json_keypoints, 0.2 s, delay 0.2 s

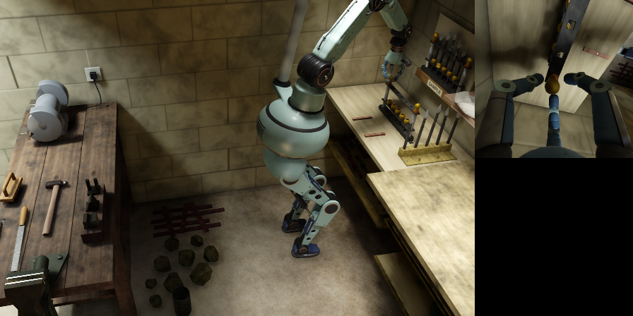R 460 205 894, 0 0 -100, -98 22 0, 38, tips 0 -27 146, 24 13 146, -23 14 146. Base. Camera -709 -1612 1963, 16 77 -62, 98 -20 0
{"arm": {"points": [460.1, 204.7, 1013.5, 488.6, 198.6, 893.5, 431.5, 211.2, 893.5], "thumb": [0.0, -27.3, 146.5], "index": [23.9, 13.2, 146.4], "middle": [-23.4, 13.5, 146.5]}, "base": [0.0, 0.0, 0.000]}

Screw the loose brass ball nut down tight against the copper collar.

{"arm": {"points": [462.3, 205.3, 1015.5, 484.1, 200.6, 895.5, 440.9, 210.1, 895.4], "thumb": [0.0, -15.3, 146.4], "index": [13.9, 8.2, 146.4], "middle": [-13.4, 7.5, 146.5]}, "base": [0.1, 0.1, 0.000]}
